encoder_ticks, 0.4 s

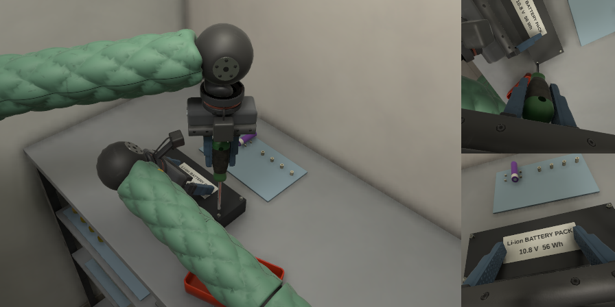R joints 36 19 -56 96 -10 -99 83, 828 -82 56, 61 -44 -65, -59 -81 0, 100. L joints 70 11 -78 91 70 -98 89, 744 -158 200, 0 0 -100, 24 -97 0, 31. Torso joints 843. Base. Camera 208 -237 698, 74 8 -67, 14 -99 4
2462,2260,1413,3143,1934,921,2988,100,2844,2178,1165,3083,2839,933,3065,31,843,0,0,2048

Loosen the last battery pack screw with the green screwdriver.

2459,2260,1414,3138,1941,926,2988,100,2887,2182,1111,3080,2882,978,2469,0,842,0,0,2048
